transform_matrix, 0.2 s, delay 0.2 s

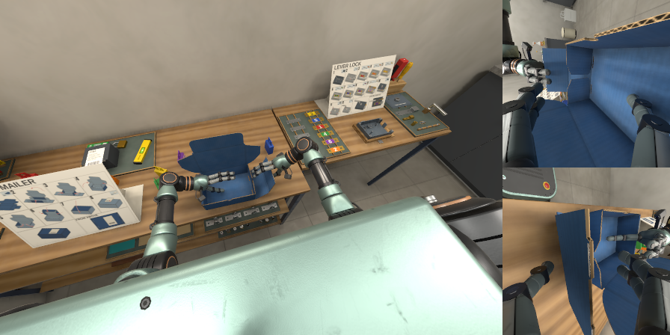R 457 -165 86, 2 73 -69, 2 69 73, 95, tips 0 -58 146, 12 54 147, -12 54 147. L 464 7 79, -3 -90 -44, 1 44 -90, 124, tips 0 70 146, 12 -71 147, -12 -71 147. Base. Camera 116 -18 771, 50 -13 -86, -26 -97 0
right matrix: -1.000 0.023 0.020 0.457 0.031 0.687 0.726 -0.165 0.003 0.726 -0.687 0.086; gripper: 0.095; thumb: 0.000 -0.058 0.146; index: 0.012 0.054 0.147; middle: -0.012 0.054 0.147
left matrix: -1.000 0.014 -0.026 0.464 0.030 0.441 -0.897 0.007 -0.001 -0.897 -0.441 0.079; gripper: 0.124; thumb: 0.000 0.070 0.146; index: 0.012 -0.071 0.147; middle: -0.012 -0.071 0.147
base: 0.000 0.000 0.000

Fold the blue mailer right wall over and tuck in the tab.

right matrix: -1.000 0.017 0.025 0.459 0.030 0.506 0.862 -0.134 0.002 0.862 -0.507 0.104; gripper: 0.102; thumb: 0.000 -0.060 0.146; index: 0.012 0.059 0.147; middle: -0.012 0.059 0.147
left matrix: -1.000 0.013 -0.027 0.463 0.030 0.438 -0.899 0.008 0.000 -0.899 -0.438 0.072; gripper: 0.126; thumb: 0.000 0.090 0.137; middle: -0.012 -0.070 0.147
